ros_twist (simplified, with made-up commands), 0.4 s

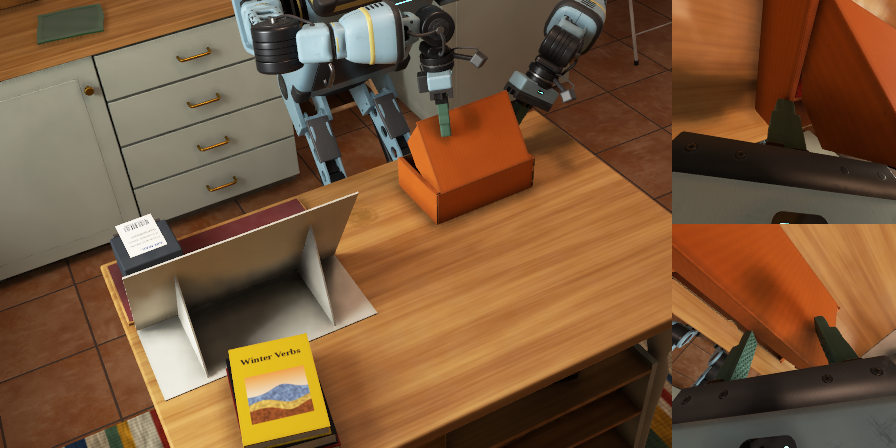R 533 -46 174, 22 -1 -97, 85 -49 20, 71. L 516 125 86, 0 -59 -81, -4 -80 59, 0. Base. Camera 1814 -822 1163, -71 28 -64, 43 90 -9

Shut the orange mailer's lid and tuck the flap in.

right_twist: {linear: {x: -0.030, y: -0.001, z: -0.045}, angular: {x: 0.01, y: -0.22, z: 0.01}}
right_gripper: {position: 0.068}
left_twist: {linear: {x: 0.000, y: 0.000, z: 0.000}, angular: {x: 0.00, y: 0.00, z: 0.00}}
left_gripper: {position: 0.000}
cmd_vel: {linear: {x: 0.000, y: 0.000}, angular: {z: 0.000}}
